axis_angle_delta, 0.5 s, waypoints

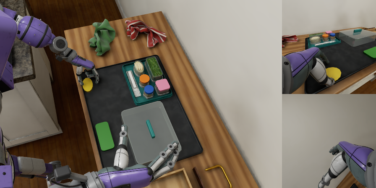R 461 -208 1378, 65 75 -13, 76 -64 7, 96, tips 15 -12 123, 21 106 124, 4 106 125, -13 107 122. L 374 325 889, -7 -51 -85, -99 11 1, 35, tips 10 -14 125, 15 -84 125, 7 -44 75, -10 -40 66. Base. Camera 361 -394 1897, 20 49 -85, 95 -32 4

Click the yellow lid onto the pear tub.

right position: 0.0 0.0 0.0
left position: -0.1 0.0 -0.5; rotation: -0.14 -0.99 -0.07 0.3; gripper: 3.9; thumb: 0.4 0.4 0.0; index: 0.0 0.0 0.0; middle: 0.0 0.0 -0.1; ring: 0.0 0.0 0.0
base: 0.0 0.0 0.0
